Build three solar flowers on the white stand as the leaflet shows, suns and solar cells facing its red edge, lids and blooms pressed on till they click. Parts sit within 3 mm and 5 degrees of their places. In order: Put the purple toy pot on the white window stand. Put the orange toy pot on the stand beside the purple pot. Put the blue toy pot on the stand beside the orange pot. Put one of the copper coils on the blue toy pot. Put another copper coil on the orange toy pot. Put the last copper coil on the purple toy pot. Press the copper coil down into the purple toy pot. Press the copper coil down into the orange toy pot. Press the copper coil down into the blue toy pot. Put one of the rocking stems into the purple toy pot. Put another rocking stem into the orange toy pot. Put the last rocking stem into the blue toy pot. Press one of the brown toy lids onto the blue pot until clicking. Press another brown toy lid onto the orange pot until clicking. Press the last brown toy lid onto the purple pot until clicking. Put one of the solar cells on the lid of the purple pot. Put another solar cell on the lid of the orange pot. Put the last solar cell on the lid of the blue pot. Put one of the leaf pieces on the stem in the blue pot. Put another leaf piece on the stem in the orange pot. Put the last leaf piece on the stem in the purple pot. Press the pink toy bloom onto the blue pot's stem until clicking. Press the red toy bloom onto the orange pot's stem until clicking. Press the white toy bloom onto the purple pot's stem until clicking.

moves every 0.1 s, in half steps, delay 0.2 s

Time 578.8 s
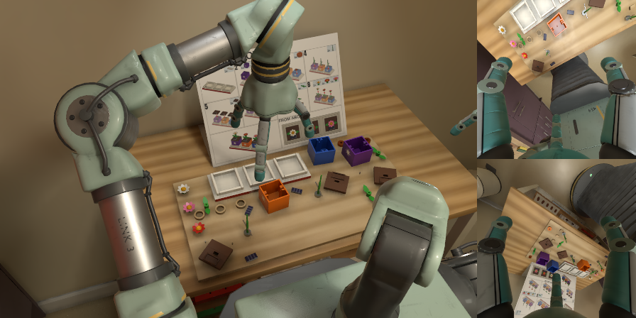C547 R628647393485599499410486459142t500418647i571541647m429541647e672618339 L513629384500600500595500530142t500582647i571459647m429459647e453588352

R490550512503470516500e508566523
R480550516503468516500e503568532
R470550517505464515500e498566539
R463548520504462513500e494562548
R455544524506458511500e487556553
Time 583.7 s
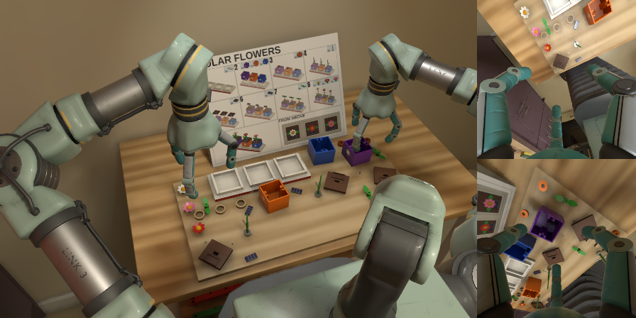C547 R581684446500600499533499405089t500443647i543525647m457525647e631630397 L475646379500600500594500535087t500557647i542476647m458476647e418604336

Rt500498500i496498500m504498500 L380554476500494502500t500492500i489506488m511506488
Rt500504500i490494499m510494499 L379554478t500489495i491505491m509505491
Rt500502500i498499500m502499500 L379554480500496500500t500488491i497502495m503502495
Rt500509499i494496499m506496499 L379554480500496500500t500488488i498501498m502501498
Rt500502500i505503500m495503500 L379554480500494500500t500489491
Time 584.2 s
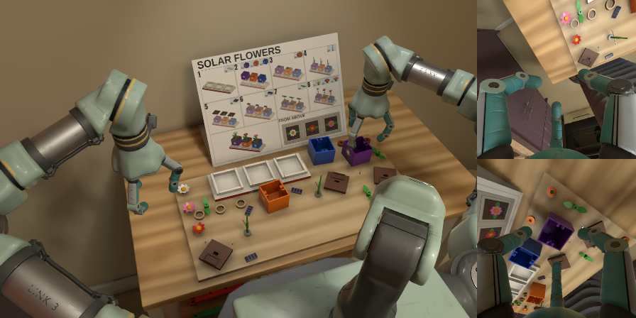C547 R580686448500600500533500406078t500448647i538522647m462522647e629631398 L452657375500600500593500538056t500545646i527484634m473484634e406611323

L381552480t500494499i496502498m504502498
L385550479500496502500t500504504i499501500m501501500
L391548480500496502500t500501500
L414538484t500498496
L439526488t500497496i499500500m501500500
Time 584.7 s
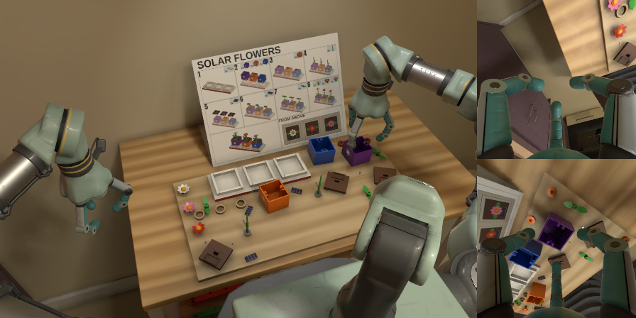C547 R580686448500600500533500405076t500453647i540523646m460523646e630631398 L425669372501600500591499540042t500532637i524486632m476486632e397621307

L468512493500498502500t500496498i495503498m505503498
L487504496t500498499i500500501m500500501
Lt500499498i498501499m502501499
Lt500500499i503498501m497498501
hold
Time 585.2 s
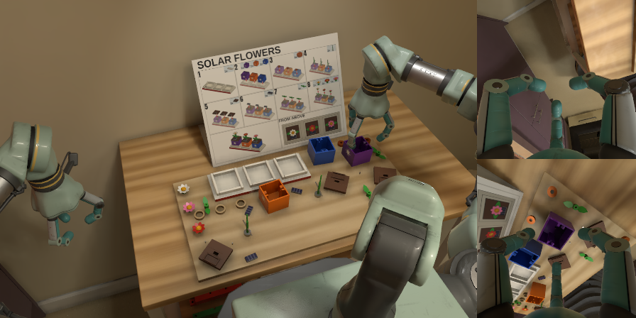C547 R580686448500600500533500405078t500453647i540523646m460523646e630631398 L412675370500600500591500542039t500529633i523487632m477487632e395625302

hold
hold
hold
L502496498
R504498499 L504494497
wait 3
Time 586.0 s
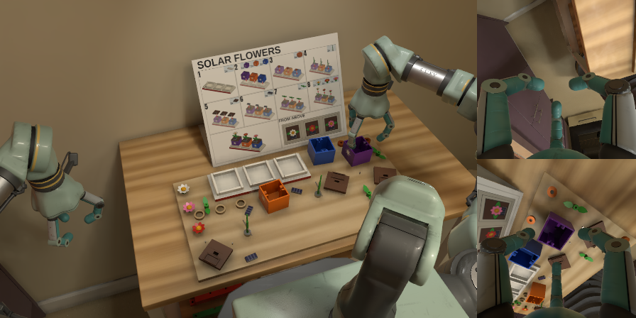C547 R580686448500600500533500406078t500453647i540523646m460523646e630631398 L412675370500600500591500542042t500529632i525486632m475486632e395624302

hold
R500508498
R500520498
R502540500500498500500
R502550500
R502550500
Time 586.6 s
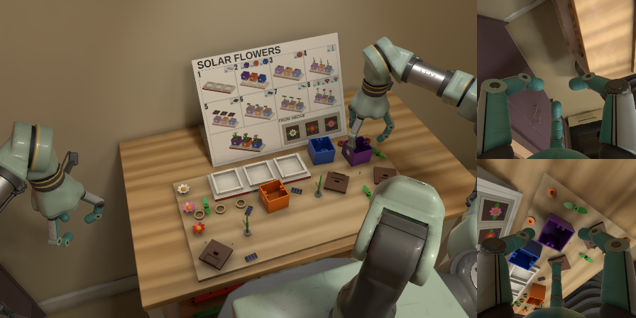C547 R580687448500600500533500405078t500453647i540523646m460523646e630632398 L412675370500600500591500542042t500529632i525486632m475486632e395624302

R502542498500498500500
R502526498
R502514498
R500504498
hold
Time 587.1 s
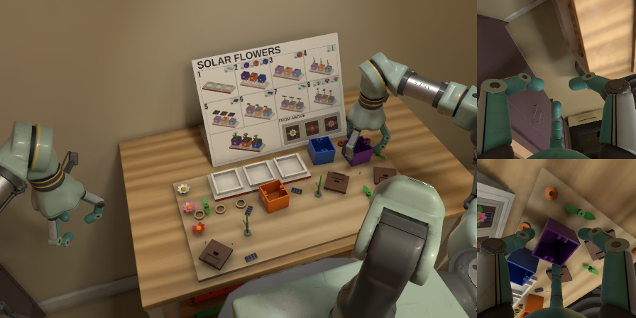C547 R580697449500600500534500406078t500453647i540523646m460523646e630637398 L412675370500600500591500542042t500529632i525486632m475486632e395624302

hold
Rt500504498i496498498m504498498
Rt500505497i496497497m504497497
Rt500505497i495497496m505497496
Rt500506494i495497494m505497494
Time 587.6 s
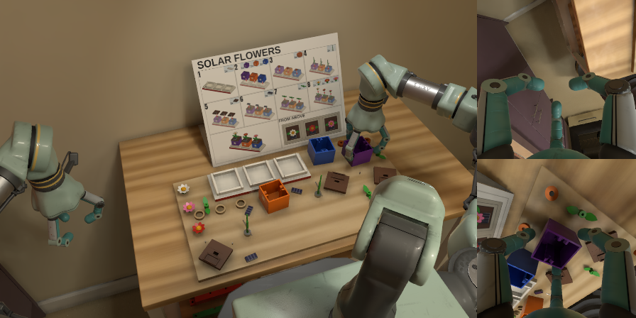C547 R580698449500600500534500406073t500455646i538522645m462522645e630638398 L412675370500600500591500542042t500529632i525486632m475486632e395624302

Ri498499498m502499498
Rt500505494i500501501m500500501
Rt500504498i496498500m504498500
Rt500505501i489494497m512494497
Rt500508500i484491494m517491494
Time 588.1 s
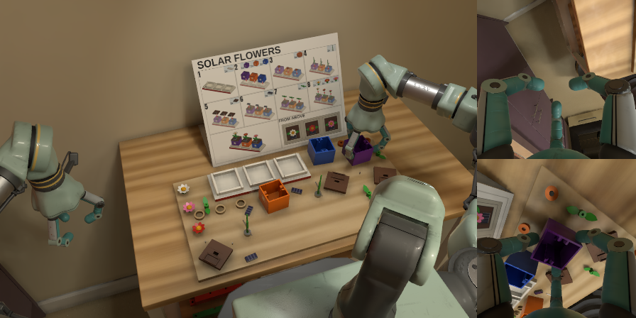C547 R580698449500600500534500406064t500464638i536521642m464520643e630638398 L412675370500600500591500542042t500529632i525486632m475486632e395624302

Rt500510499i483491494m517491494
Rt500511497
Ri484493495
hold
hold
R500484498
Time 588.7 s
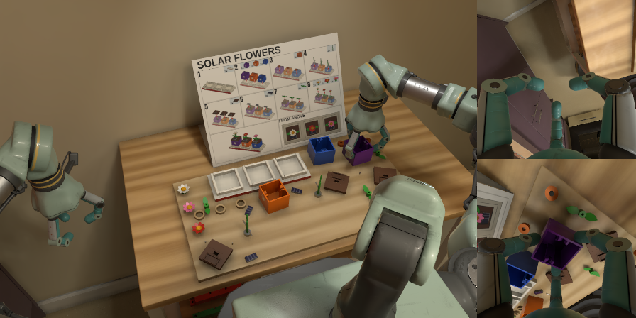C547 R580698449500600500534500406060t500465640i534519641m466519641e630638398 L412675370500600500591500542042t500529632i525486632m475486632e395624302

R495470497500498500500
R483444493500492500500
R463426488500482498500
R438420480498470498500
R414426474497458496500
R393442467497450496500
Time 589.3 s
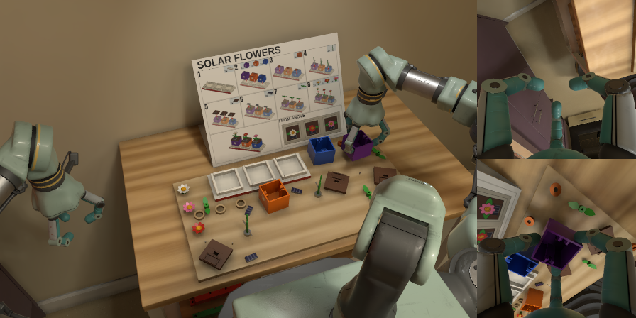C547 R576689448501600500540500408060t500465640i534519641m466519641e626631399 L412675370500600500591500542042t500529632i525486632m475486632e395624302

R383458465497444496500
R378474464495442497500
R376484464493440497500
R376490462493440497500t500511495m515492495
R374494462493440497500
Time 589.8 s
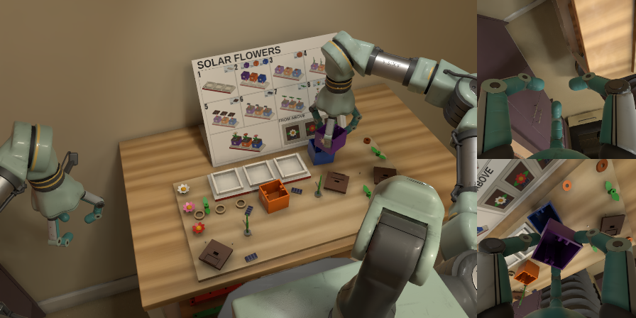C547 R555679442504600498569496428060t500465640i534519641m466519641e612624404 L412675370500600500591500542042t500529632i525486632m475486632e395624302

R376500462493440497500
R376506462493440497500
R376510462494440499500
R376514462494440499500
R378518464492442499500
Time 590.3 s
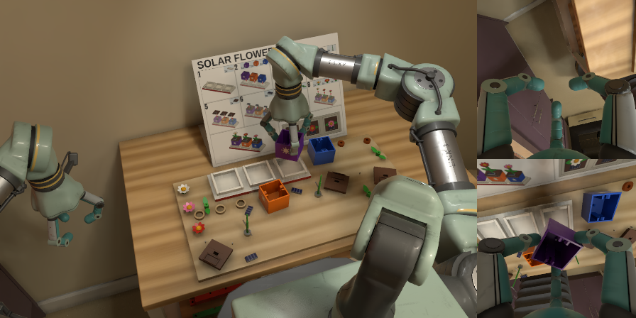C547 R525679434509600495595490470060t500465640i534519641m466519641e581621406 L412675370500600500591500542042t500529632i525486632m475486632e395624302

R380524463492442499500 L504496497
R387532466492446499500
R397536469494450501500
R423534475496462501500
R448528482496472501500
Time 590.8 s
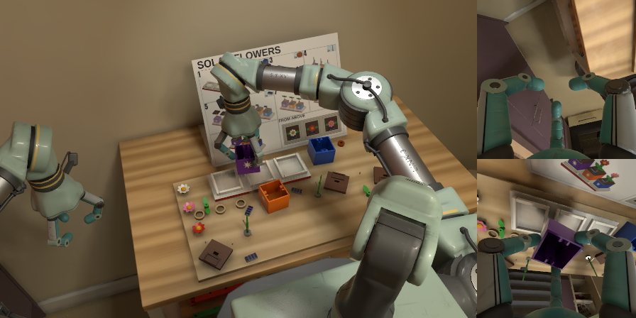C547 R500684428512599494599489510060t500466639i534519641m466519641e558623402 L412675370500600500591500542042t500529632i525486632m475486632e395624301

R476516490
R493506495
hold
Ri485492496m516493496
hold
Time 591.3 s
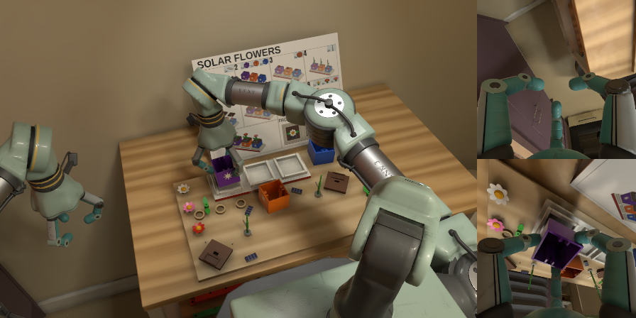C547 R488690425513599493595489529060t500466639i534519641m466519641e544627397 L412675370500600500591500542042t500529632i525486632m475486632e395624302

hold
hold
hold
hold
hold
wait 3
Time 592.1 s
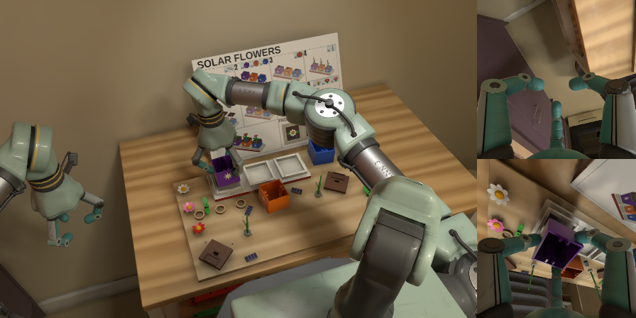C547 R488690425513599493595489529060t500466639i535520642m466519642e544627397 L412675370500600500591500542042t500529632i525486632m475486632e395624302

R506498497
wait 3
R504504497502500498500
R504508497503502495500
R503512495
R502510498
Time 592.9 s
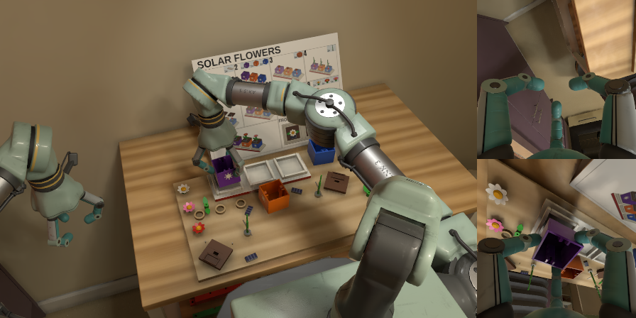C547 R489690425514599494595488529060t500466639i535520642m466519642e544628397 L412675370500600500591500542042t500529632i525486632m475486632e395624302

R502508498500500498500
R500502500
R498500500500500500500
hold
R504502497503500508500
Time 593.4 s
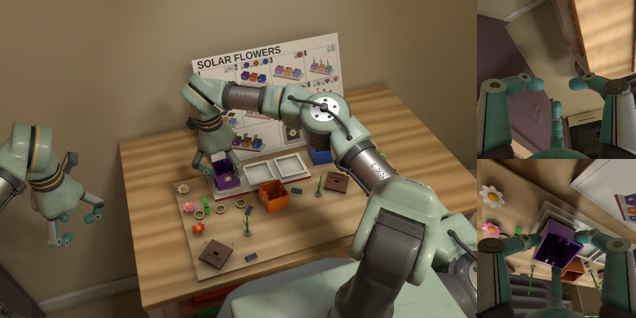C547 R488692425516599494595486528060t500466639i535520642m466519642e542629396 L412675370500600500591500542042t500529632i525486632m475486632e395624302

R509504494506500513500
R513508494509500519500
R513508494509500519500
R511510494507500515500
R509510492504500510500
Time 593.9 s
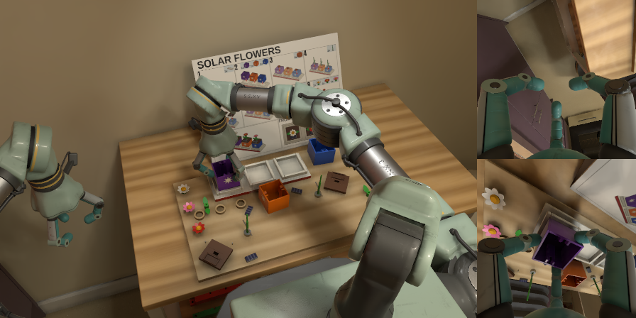C547 R489694425507600499596493528060t500466639i534520642m466520642e551630401 L412675370500600500591500542042t500529632i525486632m475486632e395624302

R505506495503500506500
R503502495
hold
hold
hold
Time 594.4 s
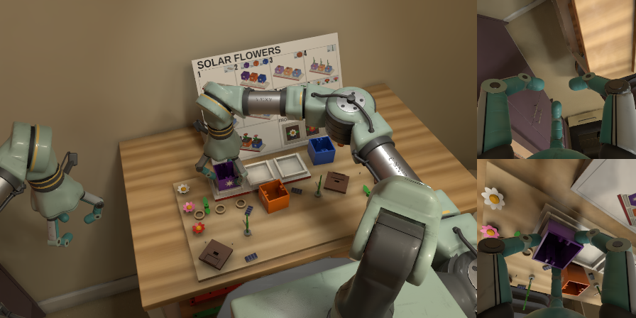C547 R489696424503600501596497528060t500466639i535520642m466520642e555631403 L412675370500600500591500542042t500529632i525486632m475486632e395624301

R504498497t500505498i492496498m508496498
Rt500501500i499500500m501500500
Rt500499502i501501502m499501502
Rt500497504i502501504m498501504
Rt500496505i502501504m497502504
Rt500491505i505503503m494503503
Rt500491504
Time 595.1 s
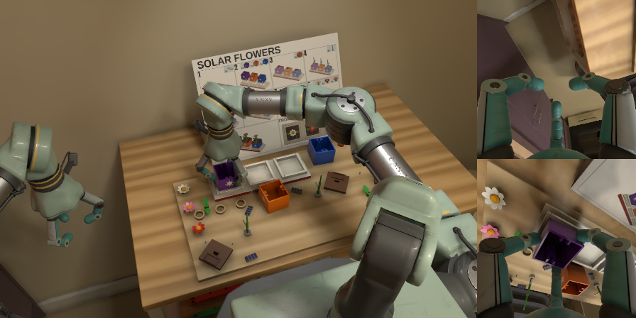C547 R489696424503600501596497528067t500462643i538521645m463521645e555631403 L412675369500600500591500542042t500529632i525486632m475486632e395624301

Rt500493502i503502501
Rm499501500
Rt500498500
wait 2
R504486497
R504474497
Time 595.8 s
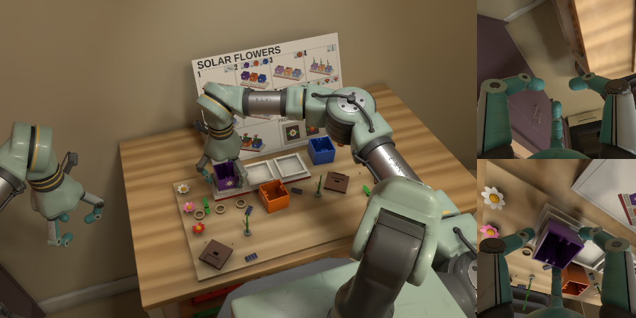C547 R489696424503600501596497528080t500453647i542524647m459524647e555631403 L412675370500600500591500542042t500529632i525486632m475486632e395624302

R510454496500504500500
R517442493500512500500t500501500i499500500m501499500e510474498
R540438483500532502500m501500500e538476510
R564448471500552502500e568480517
R590468458500574502500e597492524
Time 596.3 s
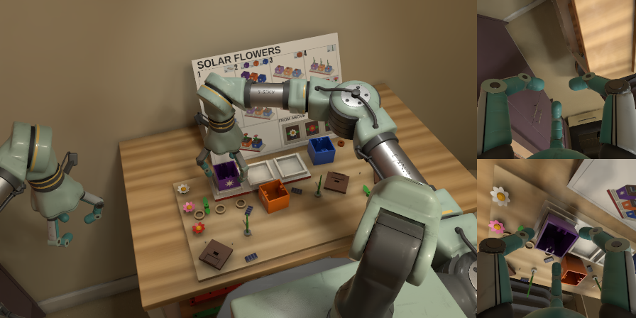C547 R491688423503600501597497524080t500453647i542524647m459524647e557627403 L412675370500600500591500542042t500529632i525486632m475486632e395624302

R607488451500588502500
R613504448500594502500
R607510451500590502500
R585512461498572502500
R560508472498552500500
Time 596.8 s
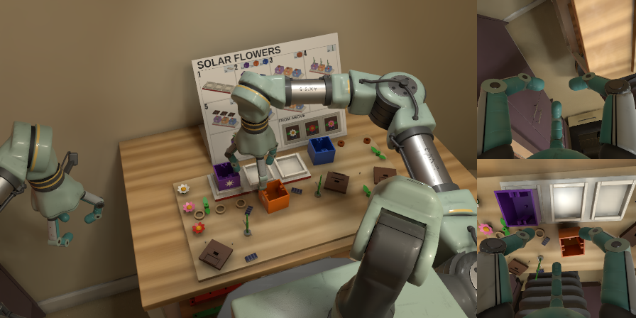C547 R512684413501600501592500460079t500453647i542524647m459524647e583627408 L412675370500600500591500542042t500529632i525486632m475486632e395624302

R534504484498530500500
hold
R506500497
hold
hold
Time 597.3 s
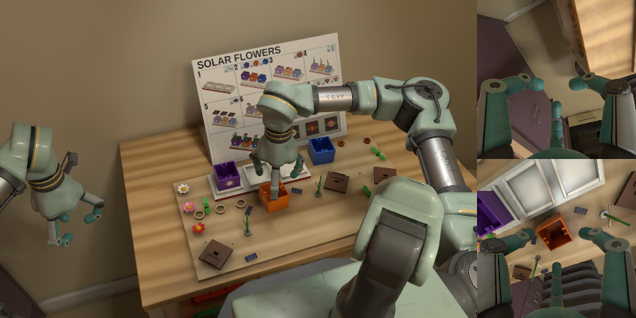C547 R520686410500600500580500439079t500453647i542524647m459524647e591630408 L412675370500600500591500542042t500529632i525486632m475486632e395624301

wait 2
R502514498
R502532498
R502554498
R502560498
R502550498
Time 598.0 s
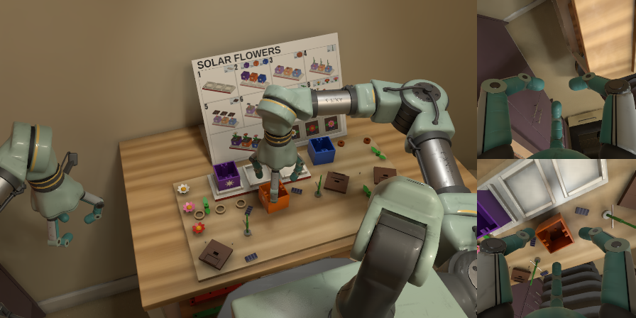C547 R520690410500600500580500440079t500453647i542524647m459524647e590633408 L412675370500600500591500542042t500529632i525486632m475486632e395624301

R502532498
hold
hold
hold
Rt500504498i496498499m503498498
